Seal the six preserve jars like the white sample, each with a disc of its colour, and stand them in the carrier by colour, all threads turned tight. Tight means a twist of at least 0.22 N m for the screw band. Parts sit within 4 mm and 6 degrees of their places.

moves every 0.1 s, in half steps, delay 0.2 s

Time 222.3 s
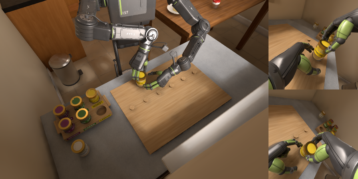C556 R495671384500600499446500416052t519512625i523580626m506578626r490543556l478542551e436600397 L514688390417549526530500595077t514497624i524404625m506407625r490459561l478460556e596655467

R404486428500448500500e359484528 L571430479i500504501r500500502
R403486426499444501500t499518498e363492541 L568430482r500500502
R404486428499446501500e374498550 L557438485
R402490428500448500500e388504556 L539454488
R403492426499450499500e406512555 L524472494
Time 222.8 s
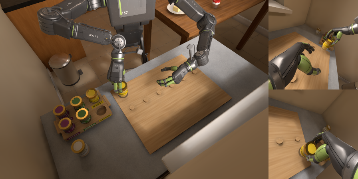C556 R469668363500600500492500400052t517512625i523580626m505578625r490543556l478542551e399596406 L532671384417550526530500595073t515497624i523409626m506409625r490460566l479461560e602646467

R407494428499458499500t499518498e431514546 L510486499
R418494437497468500500e458510531
R442496456497478500500e478504518
R467496476500488500500
R488496490
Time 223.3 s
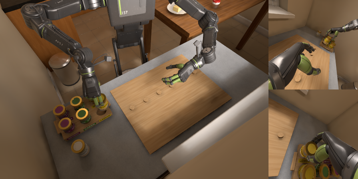C556 R446668346500600500527500404052t515512625i523580626m505579625r490543556l478542551e382599417 L535667383417550526530500595073t515497624i523409626m506409625r490460566l479461560e603644466

R496496498
hold
hold
hold
R501496501t499518498i500491499m501492499
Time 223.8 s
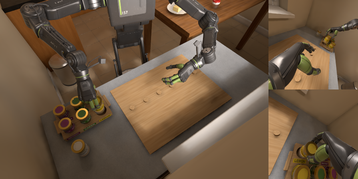C556 R444668344500600500529500404052t515512625i523580626m505579625r490543556l478542551e381599417 L535667383417549526530500595073t515497624i523409626m506409625r490460566l479461560e603644466

L501498501
hold
L501498501
hold
Rt502518498m500491498
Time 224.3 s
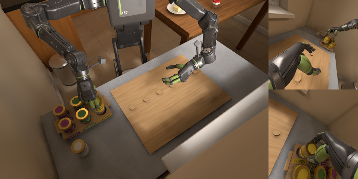C556 R444668344500600500529500404052t513512624i524580626m506579626r490543556l478542551e381599417 L535667383417549526530500595073t515497624i523409626m506409625r490460566l479461560e603644466

hold
R501496504
R503504506
R503514506
R503520506
